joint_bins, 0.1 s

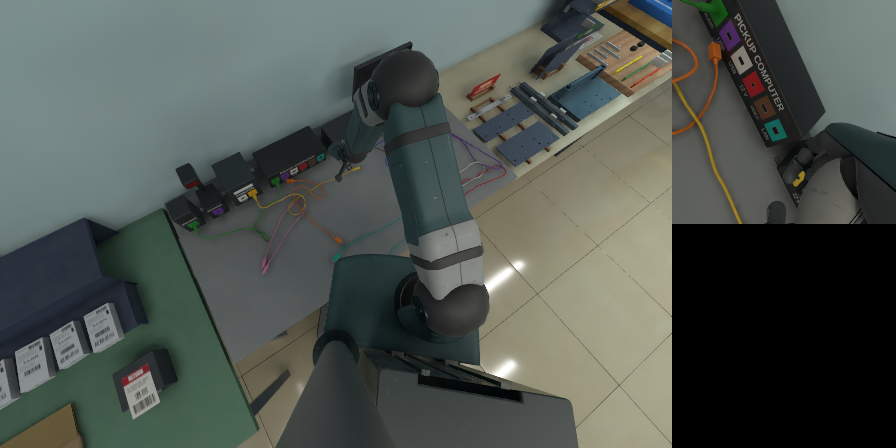R joints -26 55 107 -18 -31, 558 239 86, 18 -26 -95, 63 77 -9, 13, tips 18 27 106, 18 67 108, 6 43 74. Torso joints 778. Base. Head 9 69. Camera -4 181 903, 36 5 -93, 15 -99 0

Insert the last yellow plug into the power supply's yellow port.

131 130 127 126 132 34 128 128 128 128 128 128 128 128 128 128 128 128 128 128 128
